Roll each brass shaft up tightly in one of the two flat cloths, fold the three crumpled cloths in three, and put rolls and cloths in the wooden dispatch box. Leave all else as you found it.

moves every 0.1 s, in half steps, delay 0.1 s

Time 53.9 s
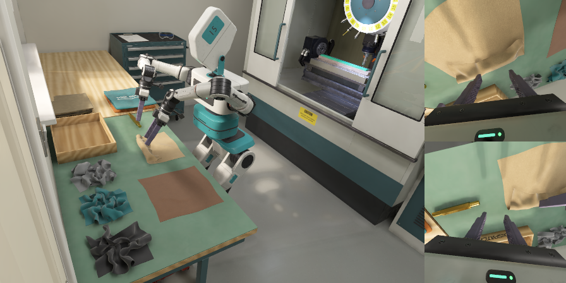C531 R412686610480596482516485402051e407631694 L432692564453585478521486403080e517605535

R510502471494530483500 L510496487500528484500
R512502472496528484500 L507496488499528486500
R512502472496528484500 L506498490499528486500
R512502472494528483505 L507498492499530486500
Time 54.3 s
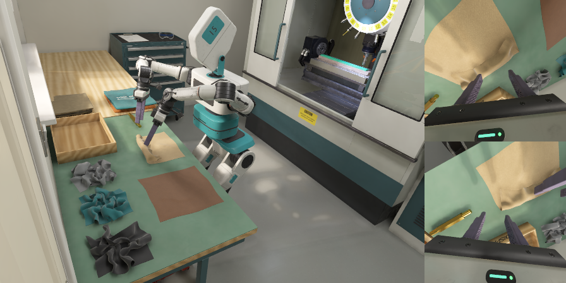C531 R414687604489598482491481402056e406632689 L434691561459591487498485401077e521607531

R510502471497530482500 L504498493499530486500e500510493
R512504472499530483500 L502500497502530485497e493512496
R512506472499530483500 L501500498502530485500
R512506472500528481503 L501502498502532485500
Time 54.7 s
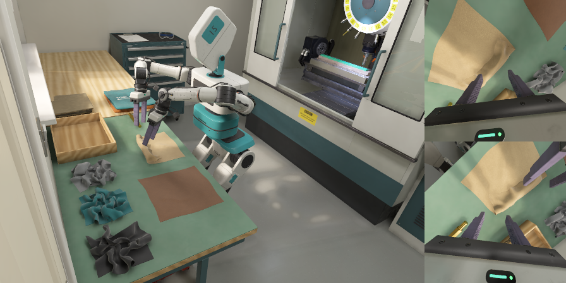C531 R417687597498598481466481408061e406633684 L435691560468595496473487404074e521610529

R510504471501528482500 L501502498504532486500
R512506472503528483500e504498474 L501504498504532489500
R512510472503528483500 L501504498504532489500
R512510472502530485504 L501504498504532489497
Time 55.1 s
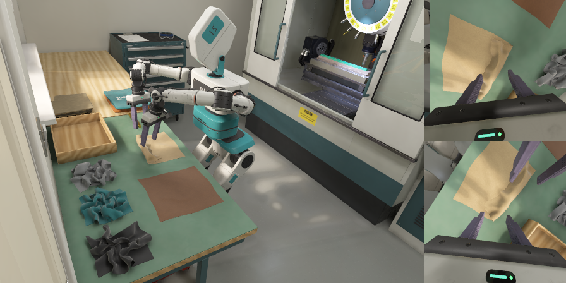C531 R419689591508598482445489418064e407633678 L435691559479598506450494414074e518615528

R511512474503528483500 L498504499506532490500
R509512473505528484500 L498504499506532490500e477516507
R510512471505528484500 L501506498508532491500
R511512474505526484500 L501508498508530491500
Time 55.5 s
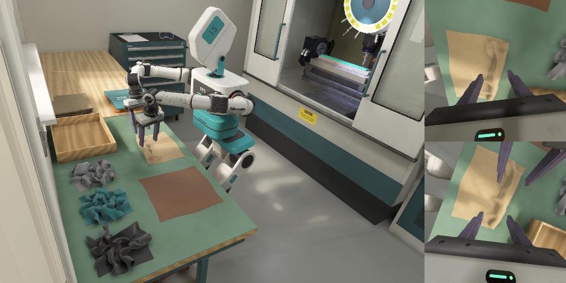C531 R422691585516597482427500432068e408635672 L435692559490598514430503429071e514620529

R510512476506524485500 L498508499507528492500
R508510479505520487500 L500508500509524493500
R506506485502514492500 L500506500505516496500
R503502490502508497500 L498502499503510499500
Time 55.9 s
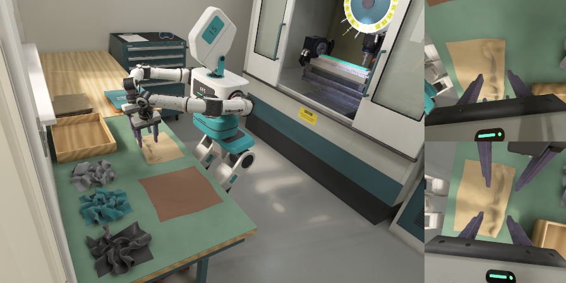C531 R424694580524596483416512447068e409637666 L435694559500598522416512446071e509625530

R500500496501504498500
hold
hold
hold
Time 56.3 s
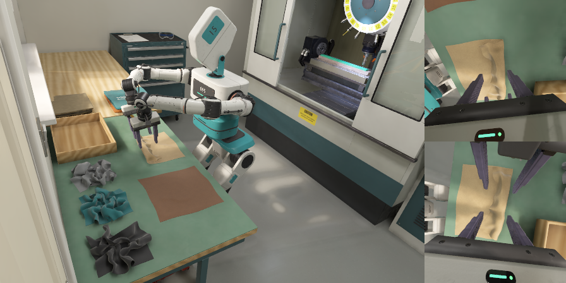C531 R424694578525595483414514451068e409638665 L435694559502597523414513451071e508626531

R500506500 L500504500499502497500
R500512500503502499500 L500510500498502496496
R498520499505504499500 L497520501498504496500
R499526497507504500496 L496528500496506495493e480506514
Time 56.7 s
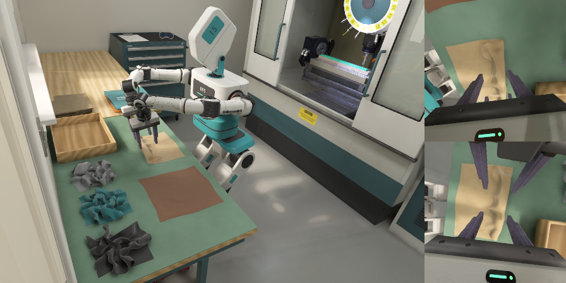C531 R424696578526595484414515452068e409638664 L435696559504597522414514451070e507626532

R498532496507504500500 L496532500497506493500e476510516
R497532498505504499495 L496532500499506495500e478518513
R499528497 L498530499500504496500e486516508
R500522500503502499495 L500522500499500497494
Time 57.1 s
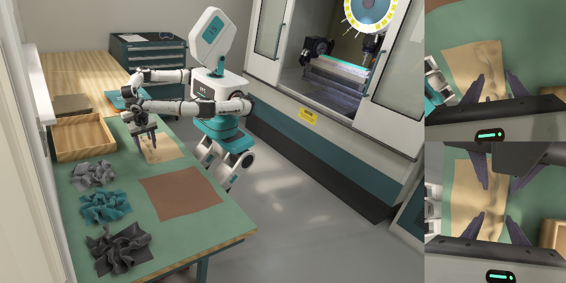C531 R424703578526596488412518455063e410641661 L434703559509597521412518455064e502629534

R500516500501500498500 L500516500501500498500
R498510499501500498494 L498510499501500498494
R496506500502500497500 L497504498501500498500
R496502500501500498494 L497502498501500498494
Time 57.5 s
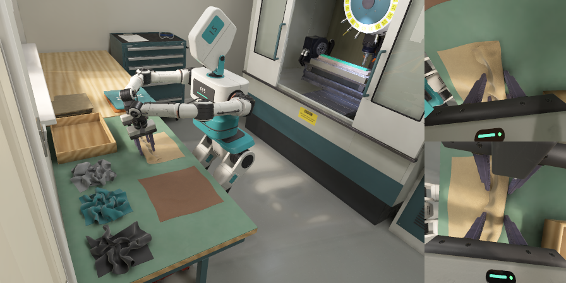C531 R424706577527596489413520456052e410642660 L434706559511597521413520455052e500631535

R497500498 L495502497
R496500495500500500493 L494500499500500500493
R495500497 L495500497
R497502498501500498495 L497502498500500500495
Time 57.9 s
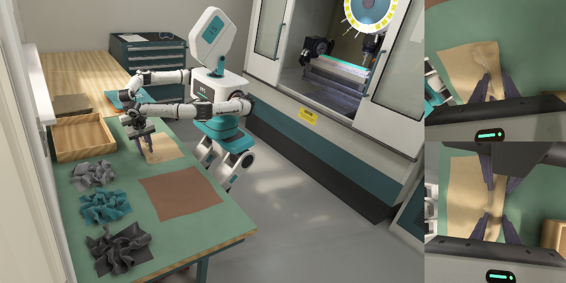C531 R423706577528595489413521456039e411643659 L432706558512597522413520456039e499632536

L497502498
R497500498
hold
hold
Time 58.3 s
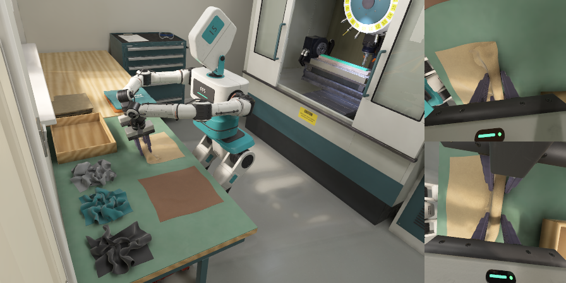C531 R422706577529595490413521456034e411643658 L432706558512597522413521456034e498633537

R500500500499500502497
R500500500499500502496
R500500500500500500500 L498500499
R498500499500500500503
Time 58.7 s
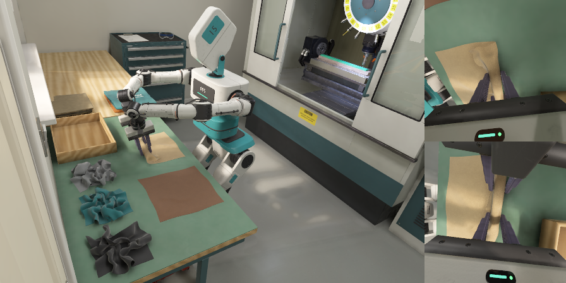C531 R422706577528595489413521456030e411643659 L432706558512597522413520456034e499633537

hold
hold
hold
hold
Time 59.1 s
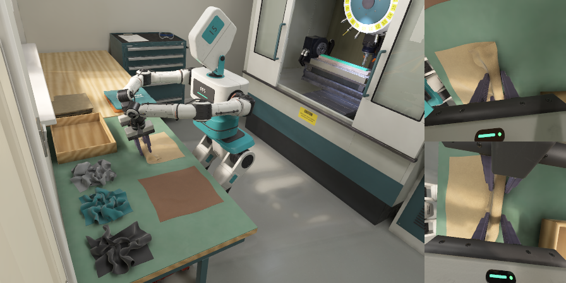C531 R422706576528595489413521456033e411643658 L432706557512597522413520455034e498633537

hold
hold
R502502501500500500495 L500500500500500500494
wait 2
R498500499500500500504
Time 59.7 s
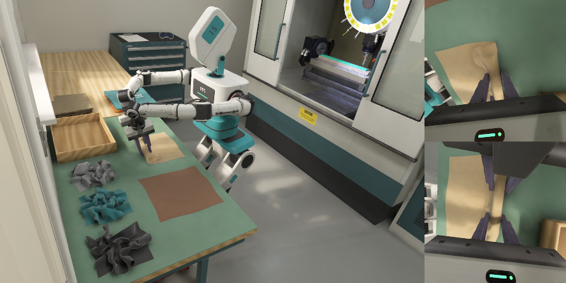C531 R422706577528595489413520456033e411643659 L432706557512597522413520456031e498633537

hold
R500500500501500498490
R500500500500500500490
hold
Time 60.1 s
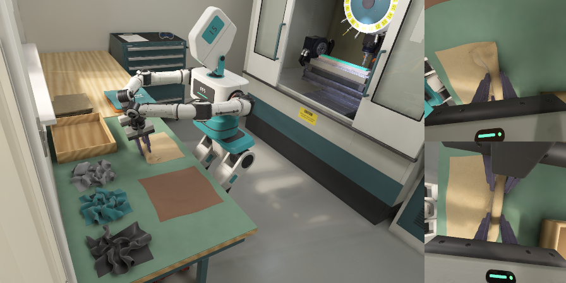C531 R422706576529595489413521455027e411643658 L432706557512597522413520455029e498633537

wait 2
L500500500500500500490
L500500500500500500490
L500500500500500500490
hold
L498500499500500500490
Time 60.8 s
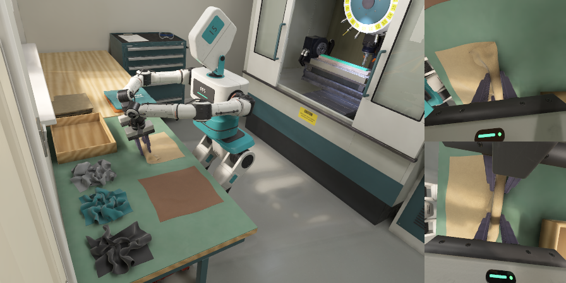C531 R422706576528595489413521455027e411643658 L432706558512597522413521455027e498633537

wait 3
L500500500
hold
hold
R500498500499500502500 L500498500498502503500
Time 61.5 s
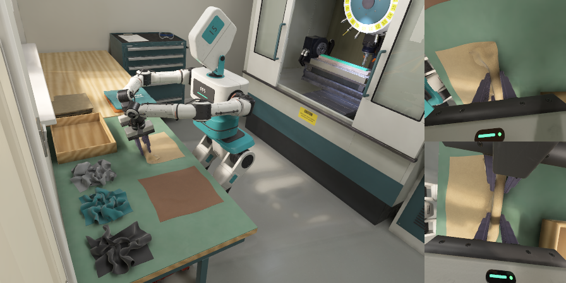C531 R422706576528595489413521455027e411643658 L432706557512597522413521455027e498633537

R502494501497500505500 L502494501496502507500
R505488503494502510500 L503490502494500510500
R507484504492500516500 L505484503492500516500
R507480504490500520500 L507480504490500520500
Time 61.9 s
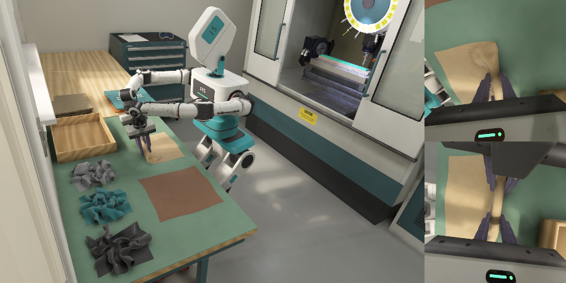C531 R422705577524596487412515455027e410642661 L432705558508598519412515455027e501631535

R509480505488500521500 L509480505488500523500
R509484505487500522500 L509482505488500523500e547468477
R509486505488500523500 L509486505489500522500e544470482
R507490504488500523500 L507490504489500522500e540476484
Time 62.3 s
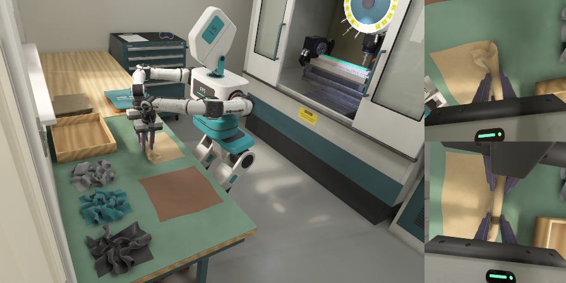C531 R424702578507597478411496455027e408637667 L434702559490599510411495455027e511624529

R507492504488500523500 L507492504488500523500
R506490506489500522500 L507492504488500523500
R506492506489500522500 L508492502488500523500
R505494503488500523500 L508494502489500522500
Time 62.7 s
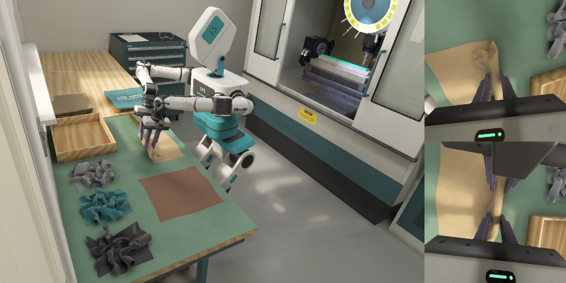C531 R426700579489594469414475456027e408633670 L435700560472596501414475456027e520619526

R504496505488500523500 L508496502489500522500
R504496505488500523500e504484498 L505496503488500523500
R504498505488502523500 L505498503488500523500
R505498503488502523500 L506498501487500522500
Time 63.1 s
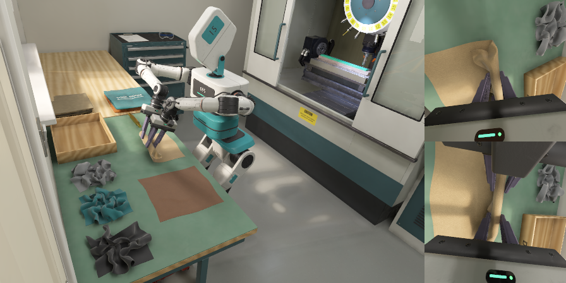C531 R427699579472587460420456459027e408631671 L436699560454589492420456459027e526617523

R503498502488500523500 L506498501487500522500e509500496
R502498504488500523500 L506498501489500522500
R502498504489500522500 L503500502489500522500
R502500504490500520500 L503500502488500521500
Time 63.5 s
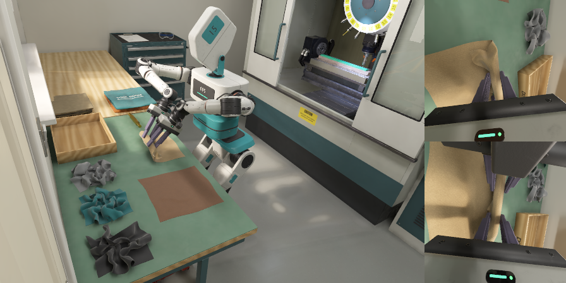C531 R428699580457577452430438464027e409630668 L437699561439578485430438464027e528618522

R502500501491502518500 L504500500490500517500
R502498501495502513500 L503500499495500513500
R500498500496500507500 L502498501496500507500
R499498502498500503500
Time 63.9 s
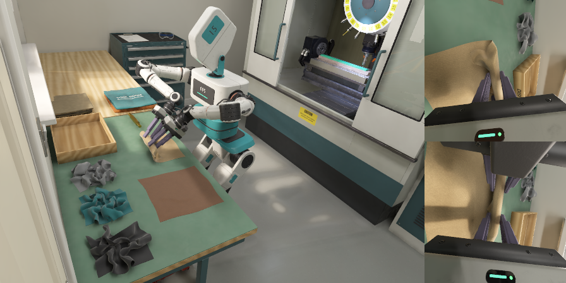C531 R428699580447567448439427469027e411631663 L438699561429567480440427469027e528624520

hold
hold
hold
R500500500 L500500500
R498504499 L498504499
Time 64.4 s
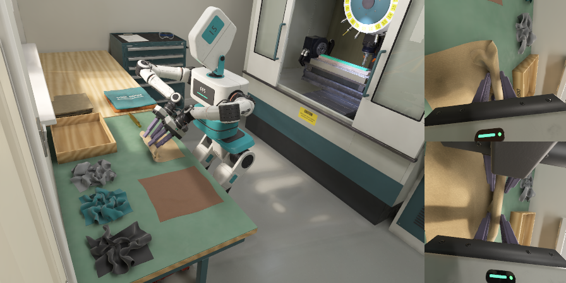C531 R428699580446566447440426469027e411632663 L438699561429567479440426469027e527624520

R497508498501500498500 L497508498501500498500
R495512497502500497500 L495512497502500497500
R495512497501500494500 L495512497503502495500
R495512497503500490500 L495512497505502491500
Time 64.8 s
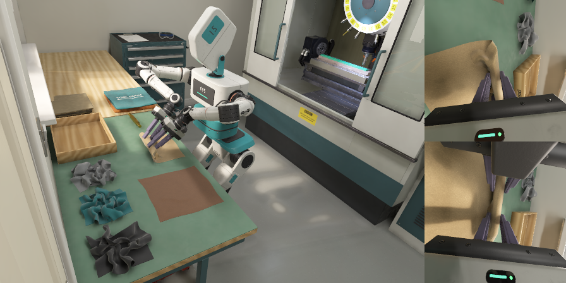C531 R427701580447567448439427468027e410632663 L437701561430568479439427469027e527625521

R494508499506500490500 L498508496505500487500
R496506500507500488500 L498506499506500485500e494478510
R496504500508502484500 L498504496508500484500
R498504499510502480500 L499504497510500480500
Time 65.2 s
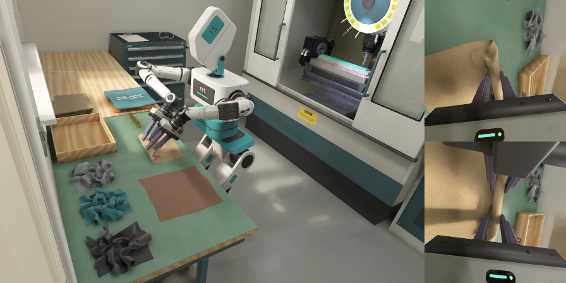C531 R426703579453574451433434465027e409633666 L436703560436575483433435466027e526622522

R498502499511500478500e498490515 L499502497511500478500
R497502501510500480500 L499502497510500480500
R497502501509500482500 L500502500509500482500
R498502499509500482500 L501502498509498482500
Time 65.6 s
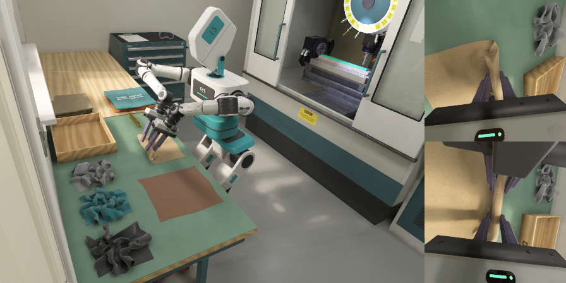C531 R426704579466584458423449461027e409632669 L436704560449585490423450461027e525618524

R498502499509500482500 L501502498509500482500
R499502502508502486500 L500504500506500485500
R499502502505502491500 L500502500503500490500e490498506
R500502500503500495500 L503502499504500493500
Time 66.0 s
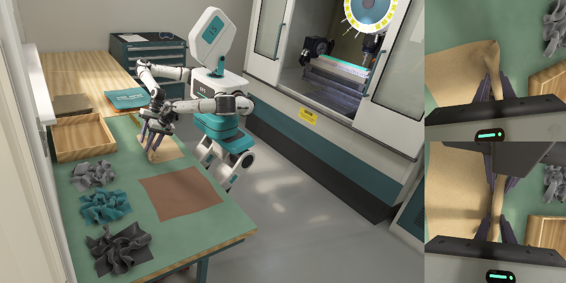C531 R426705579478591464417463458027e408633670 L435705560461592496417463458027e522618525

hold
hold
L502502501
hold
